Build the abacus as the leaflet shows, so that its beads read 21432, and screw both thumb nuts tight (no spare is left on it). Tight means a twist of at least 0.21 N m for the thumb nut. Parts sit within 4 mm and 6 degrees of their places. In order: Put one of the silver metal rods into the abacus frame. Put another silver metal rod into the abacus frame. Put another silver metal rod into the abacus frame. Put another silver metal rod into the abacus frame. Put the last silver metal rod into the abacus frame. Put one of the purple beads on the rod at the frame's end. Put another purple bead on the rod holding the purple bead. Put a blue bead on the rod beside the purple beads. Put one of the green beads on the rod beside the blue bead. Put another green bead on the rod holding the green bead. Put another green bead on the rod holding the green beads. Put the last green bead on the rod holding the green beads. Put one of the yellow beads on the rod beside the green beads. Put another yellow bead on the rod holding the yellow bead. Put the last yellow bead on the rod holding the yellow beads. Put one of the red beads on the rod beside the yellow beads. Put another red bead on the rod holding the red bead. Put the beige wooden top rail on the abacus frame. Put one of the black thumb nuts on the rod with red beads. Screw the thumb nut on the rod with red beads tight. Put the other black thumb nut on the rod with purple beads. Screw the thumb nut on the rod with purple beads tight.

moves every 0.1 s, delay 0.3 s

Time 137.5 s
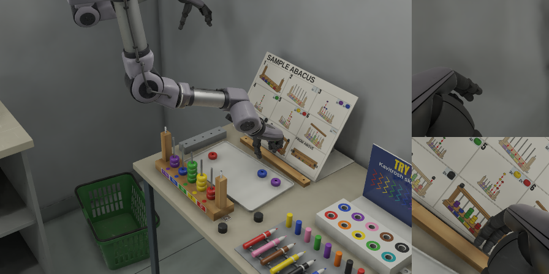C533 R550749611506600505579492561043t515518624i523576625m505575626r489540566l473538559e458667579 L489692743500600500406500465096t515512623i526395624m505394625r484394622l460398603e393663705

R499500500
hold
R501501500t500502500i500499500m500497500
R506507505t500505500i500495500m500495500
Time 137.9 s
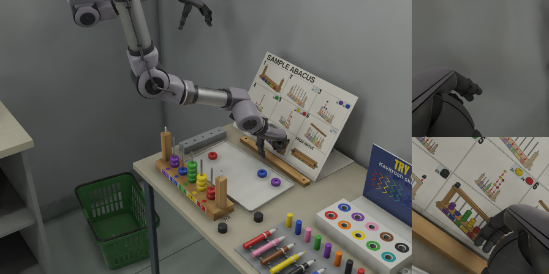C533 R552751613507600505581492557043t515518624i523576625m505575626r489540566l473538559e461667582 L489692743500600500406500465096t515512623i526395624m505394625r484394622l460398603e393663705

R511514509501499500500
R509519508t501503500i500499500m500498499
R504520503t501509498i500496499m500495498r500500498l500500499
R500514500t500501500i500499500m500500499r500500501l500500501
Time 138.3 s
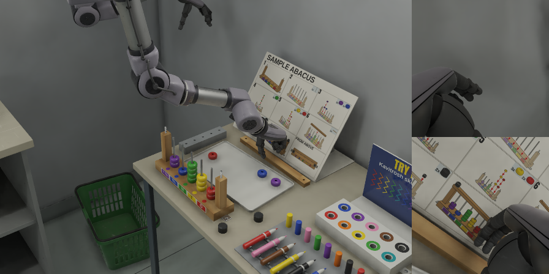C533 R553752613507600505581491557038t515520624i523574625m505573626r489540566l473538559e462667583 L489692743500600500406500465096t515512623i526395624m505394625r484394622l460398603e393663705

Rm500501500r500500501
R500501500t500496501m500503502r500500501l500500501
Rm500503501
R500500500499500500500t500502500i500499500m500501501
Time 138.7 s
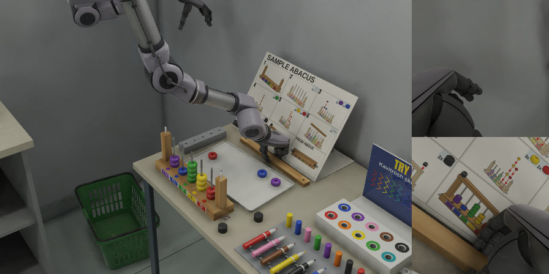C533 R556759616507600506581491558027t515527624i523570625m505568624r489540565l473538559e470665586 L489692743500600500406500465096t515512623i526395624m505394625r484394622l460398603e393663705

R501501501498500502500t500506500i500495500m500497500
R501502501497500505500m500496500
R502501501497500504500t500505500i500495500m500501500
Rt500502499i500499500m500501500
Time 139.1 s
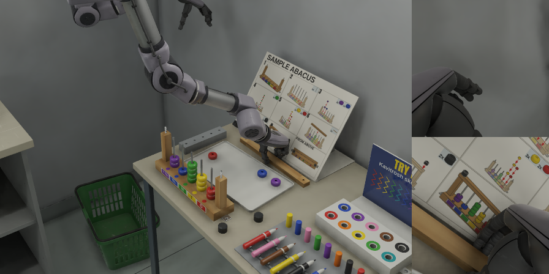C533 R555759615507600505581491558030t515524625i523570625m505569625r489540566l473538560e470665586 L489692743500600500406500465096t515512623i526395624m505394625r484394622l460398603e393663705

Rt501510497i500497499m500497499r500500498l500500498
Rt501518495i499493498m500492498r500500497
Rt502522493i499490497m500490497r500500497l500500497
Rr500500497
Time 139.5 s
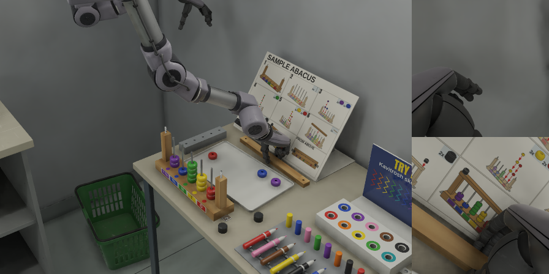C533 R556760616503600502581496558026t515527625i522567626m505567625r489540566l473538560e472664588 L489692743500600500406500465096t515512623i526395624m505394625r484394622l460398603e393663705

R500499500i499489497m500490496r500500497l500500498
R500490500r500500497l500500498
R499479500r500500497l500500498
R496468498
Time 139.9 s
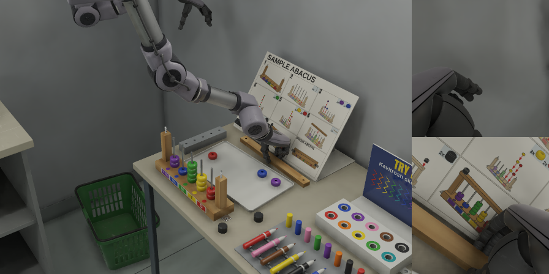C533 R556760616503600502581496558023t515529624i522566625m505566625r489540562l473538556e472664588 L489692743500600500406500465096t515512623i526395624m505394625r484394622l460398603e393663705

R489462494r500501497l500501498
R477464487
R466469481
R459477478r500501499l500501498
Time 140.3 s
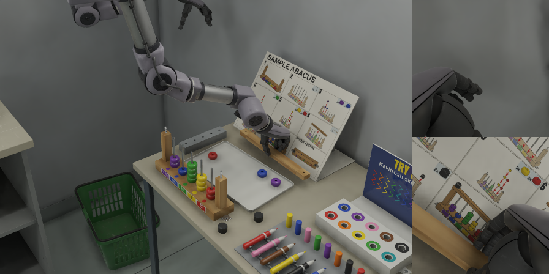C533 R555750615503600502581496558023t515529624i522566625m505566625r489540559l473538555e466666586 L489692743500600500406500465096t515512623i526395624m505394625r484394622l460398603e393663705

R457480478
R456482477
R456483476
R456483476
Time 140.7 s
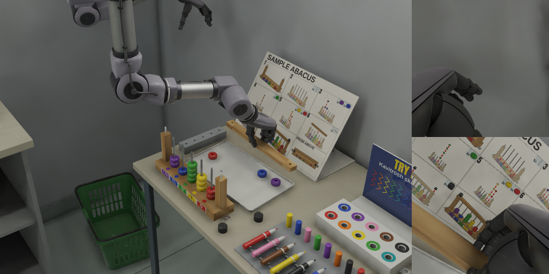C533 R538737607503600502581496558023t515529624i522566625m505566625r488542556l472539552e442668575 L489692743500600500406500465096t515512623i526395624m505394625r484394622l460398603e393663705

R455482476
R456482477500499500500
R456482477
R456482476
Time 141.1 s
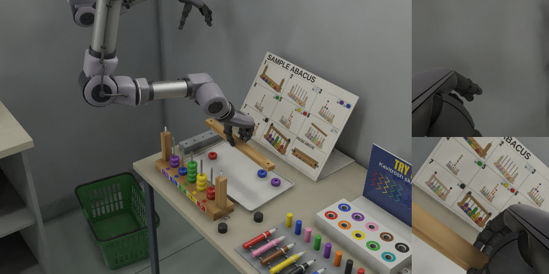C533 R522730598503600502581496558023t515529624i522566625m505566625r488542556l472540552e427665567 L489692743500600500406500465096t515512623i526395624m505394625r484394622l460398603e393663705

R456482477
R461483479
R465485482
R473489485
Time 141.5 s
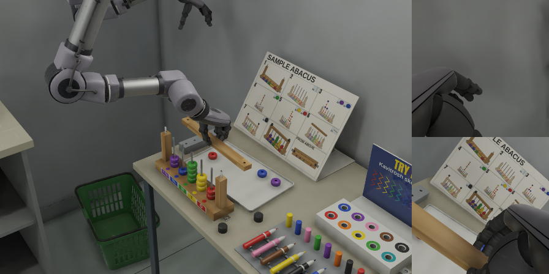C533 R504722588504600502581496559023t515529624i522566625m505566625r488542556l472540552e409655556 L489692743500600500406500465096t515512623i526395624m505394625r484394622l460398603e393663705

R480492489
R490496494
R496498498
hold
